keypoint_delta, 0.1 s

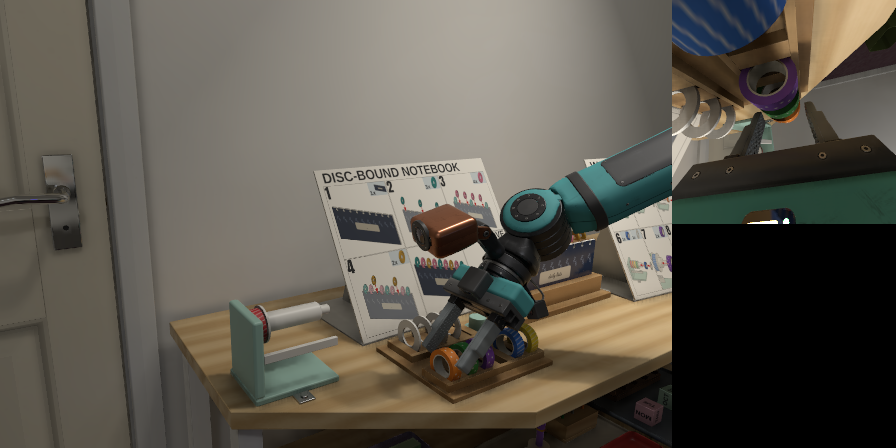R 152 323 628, -61 71 -36, 51 0 -86, 56. Base. Camera 371, 0 22 97, 100 0 0

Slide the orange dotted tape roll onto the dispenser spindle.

R501508500 B500500500
